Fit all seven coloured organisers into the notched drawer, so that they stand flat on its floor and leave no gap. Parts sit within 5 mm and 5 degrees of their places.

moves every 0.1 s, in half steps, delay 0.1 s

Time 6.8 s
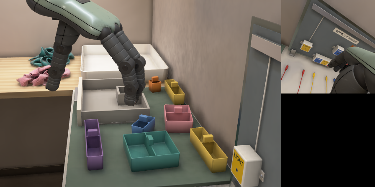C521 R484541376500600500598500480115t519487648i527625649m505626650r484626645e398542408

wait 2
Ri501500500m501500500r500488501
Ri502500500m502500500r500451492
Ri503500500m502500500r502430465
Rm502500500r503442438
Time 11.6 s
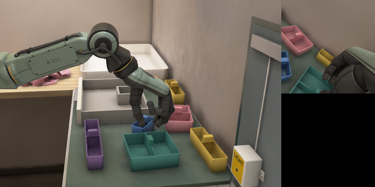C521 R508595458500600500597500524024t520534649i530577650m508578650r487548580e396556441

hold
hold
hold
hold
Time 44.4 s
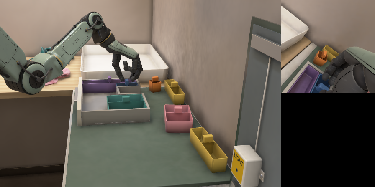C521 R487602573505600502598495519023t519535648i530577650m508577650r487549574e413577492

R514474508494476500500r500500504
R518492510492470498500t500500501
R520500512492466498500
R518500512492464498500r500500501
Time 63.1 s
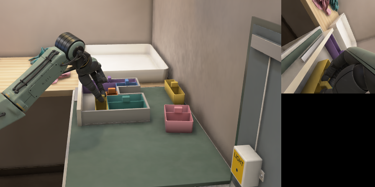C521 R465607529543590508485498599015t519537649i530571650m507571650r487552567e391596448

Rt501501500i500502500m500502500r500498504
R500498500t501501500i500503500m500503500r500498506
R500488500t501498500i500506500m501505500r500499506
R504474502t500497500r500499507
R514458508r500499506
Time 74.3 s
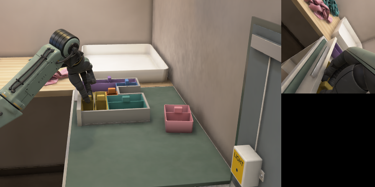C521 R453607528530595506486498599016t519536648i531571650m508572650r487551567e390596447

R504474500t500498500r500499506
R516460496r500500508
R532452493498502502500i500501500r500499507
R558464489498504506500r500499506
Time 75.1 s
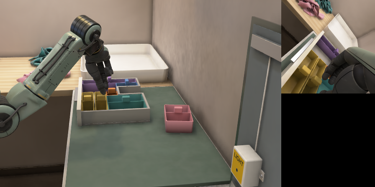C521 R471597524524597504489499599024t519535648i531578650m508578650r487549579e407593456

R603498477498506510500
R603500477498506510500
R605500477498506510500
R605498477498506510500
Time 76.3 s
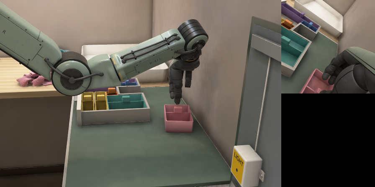C521 R532599509500600500500500600024t519535648i531578650m508578650r487549579e457562459

hold
hold
R498506500
R500514500t500501500i500498500m500498500
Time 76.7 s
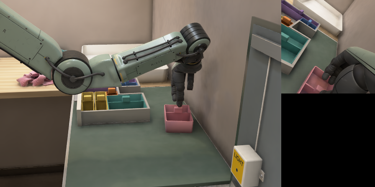C521 R533601509500600500501500600024t519535648i531578650m508578650r487549579e457562459

R500526500t501503500
R500534500t501508499i500496499m500496499r500500498
R500528500t500502500i500497500m500497500r500500501
R500516500t500503500i500495500m500495500
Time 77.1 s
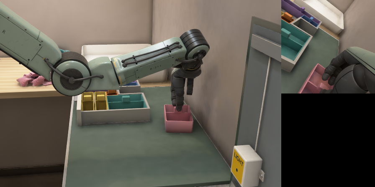C521 R533606509500600500501500600018t520538648i531575650m508575650r487549579e456563459

R500508500t500497500
Rt500497500i500495500m500495500
Ri500495500m500495500
Ri500495500m500495500
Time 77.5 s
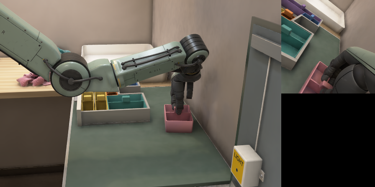C521 R533608509500600500501500600014t520538648i531570650m508570650r487549580e456564459

Ri500494500m500501500
Rt501506499i499497499m500498499r500500499
Rt501516496i498495497m499494497r500500496
R496492502t502524493i498492496m499490495
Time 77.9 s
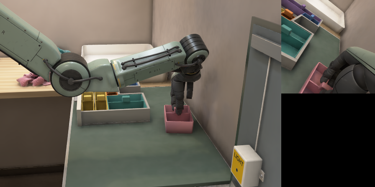C521 R533608509500600500501500600012t519536648i531566651m508568650r487549580e456564459

R490478506500504498500i498490496r500500496
R478452517500512498500i498488496m499489495r500500497
R465432525500518500500t502521493r500500497
R455422533500524498500r500500497
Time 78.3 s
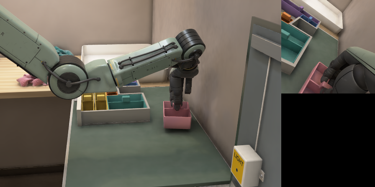C521 R531603511501600500505500600009t519539648i531566650m508567649r487549575e453566459

R447428539500530498500r500501497
R441446543500532500500
R439472545500532500500r500501497
R437490548500534498500
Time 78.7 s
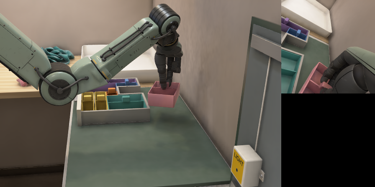C521 R520588519503600500527499596009t519539648i531566650m508566650r487550571e445573463

R437496548500534498500r500501497
R437498546500534498500
R437500546498534498500
R437502548498534498500
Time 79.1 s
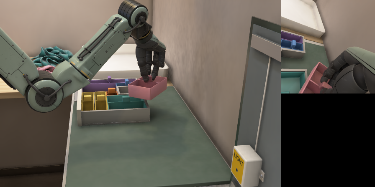C521 R506587529504600499551499586009t519539648i531566650m508566650r487551568e432580468

R437500548500534498500
R437500548500534498500
R437500546498534500500
R437498546498534500500
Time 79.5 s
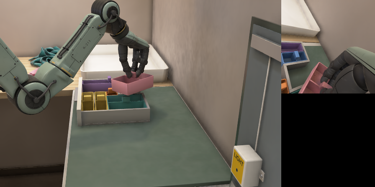C521 R492587540505600497572498570008t519539648i531566650m508566650r487551568e420584473

R437500548498534498500
R437500548498534498500
R437500548498534498500
R439500545498534498500
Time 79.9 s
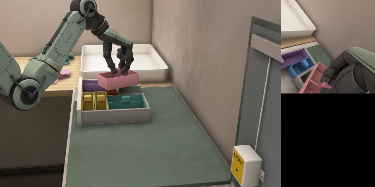C521 R478587550505600495587498548008t519539648i531566650m508566650r487551568e412584480

R439500545498534500500
R445500541498530500500
R455506535498524500500
R471512523498516500500
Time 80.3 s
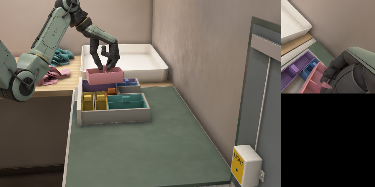C521 R465587559504600492597498525008t519539648i531566650m508566650r487551568e405582489

R484516510498508500500
R494512504
hold
R500500500502500502500
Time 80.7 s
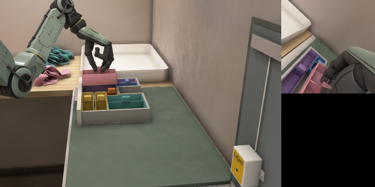C521 R461590563504599491599497517008t519539648i531566650m508566650r487551568e403581492

hold
R500498500500500500500
R502498500498502500500
R504498502498504500500
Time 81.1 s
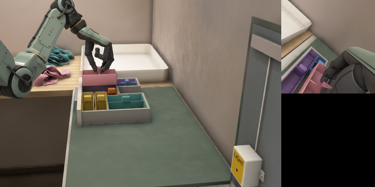C521 R461590563504600491599498517008t519539648i531566650m508566650r487551568e403581492

R504502504
R502510502
R498512498
R494510498
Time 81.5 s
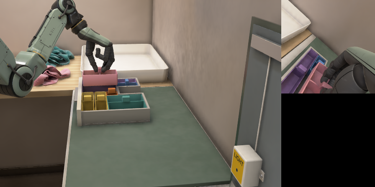C521 R461591563503599490599498515008t519539648i531566650m508566650r487551568e403580492

R492506498
R490506498
R492508498
R498514498
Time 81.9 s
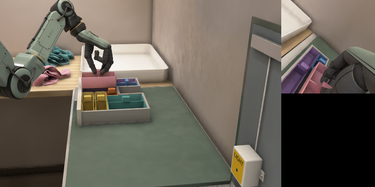C521 R460593563503599490599498515008t519539648i531566650m508566650r487551568e402581491

R498514502
R498506508
R496500510
R496500510
